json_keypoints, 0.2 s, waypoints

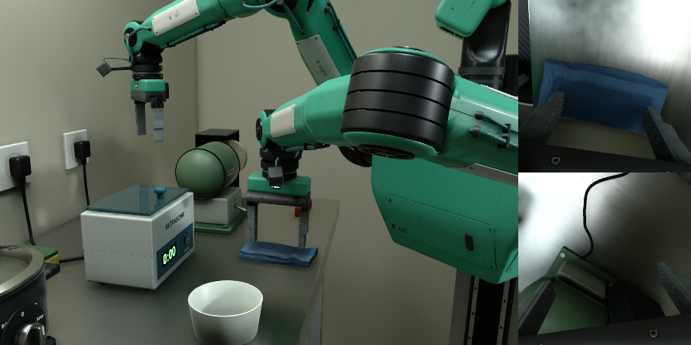R 491 -518 204, 0 0 -100, 0 -100 0, 110. L 360 -179 36, 1 -1 -100, 67 -74 1, 84. Camera 820 517 351, -50 -84 -22, -86 51 1
{"right": {"points": [491.4, -518.3, 323.9, 491.1, -453.1, 204.0, 491.2, -583.1, 203.8]}, "left": {"points": [359.3, -177.6, 156.2, 395.1, -217.3, 36.8, 325.1, -139.9, 35.6]}}

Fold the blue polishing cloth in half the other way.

{"right": {"points": [491.2, -518.0, 324.2, 490.9, -452.9, 204.2, 491.0, -582.9, 204.1]}, "left": {"points": [361.6, -175.6, 154.8, 390.0, -206.1, 34.9, 333.5, -146.1, 34.6]}}
